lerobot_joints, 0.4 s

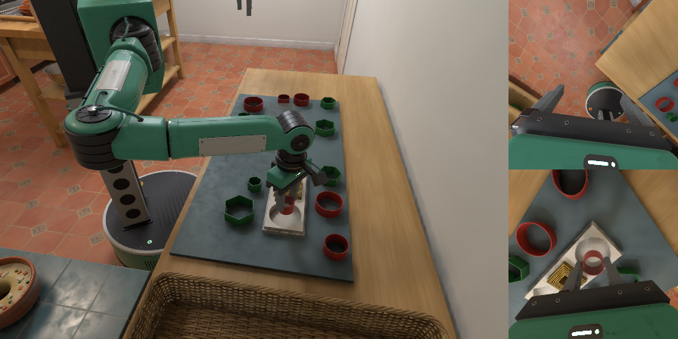R joints 95 109 -100 100 -93 85 -122, 319 -715 887, 0 -1 -100, -92 -38 0, 41. L joints 110 50 -96 95 103 -98 46, 602 292 1080, 0 0 -100, 0 -100 0, 110. Torso joints 584. Base. Camera 42 -1161 1448, 29 69 -66, 92 -39 0
{"right_j1.pos": 95.0, "right_j2.pos": 109.5, "right_j3.pos": -100.2, "right_j4.pos": 99.9, "right_j5.pos": -93.0, "right_j6.pos": 84.6, "right_j7.pos": -121.7, "right_grip.pos": 37, "left_j1.pos": 109.7, "left_j2.pos": 49.5, "left_j3.pos": -96.0, "left_j4.pos": 94.9, "left_j5.pos": 103.5, "left_j6.pos": -97.8, "left_j7.pos": 45.6, "left_grip.pos": 100, "t1.pos": 584.3, "forward.pos": 0.0, "left.pos": 0.0, "turn_left.pos": 0.0}

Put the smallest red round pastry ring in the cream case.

{"right_j1.pos": 94.4, "right_j2.pos": 109.0, "right_j3.pos": -101.3, "right_j4.pos": 99.2, "right_j5.pos": -92.3, "right_j6.pos": 83.5, "right_j7.pos": -122.0, "right_grip.pos": 32, "left_j1.pos": 109.7, "left_j2.pos": 49.5, "left_j3.pos": -96.0, "left_j4.pos": 94.9, "left_j5.pos": 103.5, "left_j6.pos": -97.8, "left_j7.pos": 45.6, "left_grip.pos": 100, "t1.pos": 584.3, "forward.pos": 0.0, "left.pos": 0.0, "turn_left.pos": 0.0}
